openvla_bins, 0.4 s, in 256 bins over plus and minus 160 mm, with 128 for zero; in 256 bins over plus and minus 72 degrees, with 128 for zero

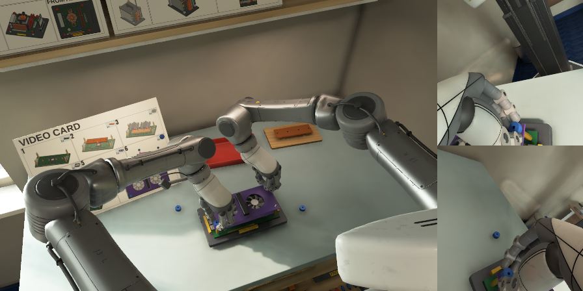R 143 115 1040, 4 70 71, 79 42 -45, 12, tips 16 37 134, 25 64 135, 7 66 135, -11 44 71. L -5 212 950, 4 70 71, -79 -42 45, 12, tips 16 -36 134, 26 -66 135, 7 -64 136, -11 -43 71. Base. Camera 1734, -3 -70 -72

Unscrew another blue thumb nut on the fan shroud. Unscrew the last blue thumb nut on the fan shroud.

128 128 128 128 126 126 0 129 138 124 127 123 126 127 123 126 128 128 126 128 128 128 128 126 126 0 129 111 122 127 136 125 127 136 124 128 128 124 128 128 128
